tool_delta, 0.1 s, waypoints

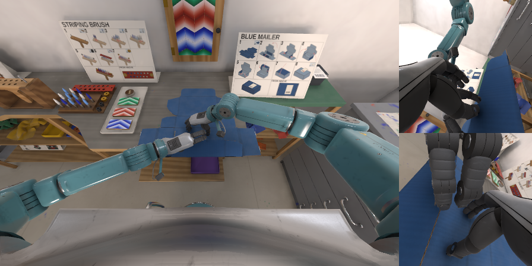R -6 523 348, 0 100 5, -95 -1 30, 73, tips 15 1 124, 21 90 125, 4 88 125. L -12 464 266, 48 69 54, -77 62 -11, 51, tips 13 -16 124, 21 -81 125, 4 -81 126. Base. Head 0 57. Camera 540, 0 84 54, 100 0 0

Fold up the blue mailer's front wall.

R501497513499500500485t500506500i500497500 L492508518498503498501t497501500i500500500m500500500 B500500500 E504496
